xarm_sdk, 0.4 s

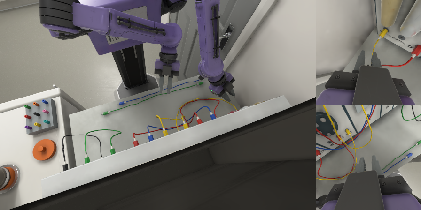R 442 66 176, 57 -28 -77, -44 -90 0, 22. L 546 348 115, 44 50 -74, 43 -84 -31, 22. Base. Camera 717 -67 776, -34 13 -93, 34 94 0
right.set_servo_cartesian([441.9, 66.5, 176.4, 180.0, -39.4, -26.3])
right.set_gripper_position(202)
left.set_servo_cartesian([545.6, 348.5, 114.5, -157.1, -36.3, 13.1])
left.set_gripper_position(202)
base.move(0.0, 0.0, 0.0)

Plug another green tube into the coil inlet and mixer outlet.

right.set_servo_cartesian([373.8, -0.4, 145.6, 179.8, -39.7, -46.6])
left.set_servo_cartesian([491.1, 337.5, 96.0, -163.1, -39.6, 36.3])
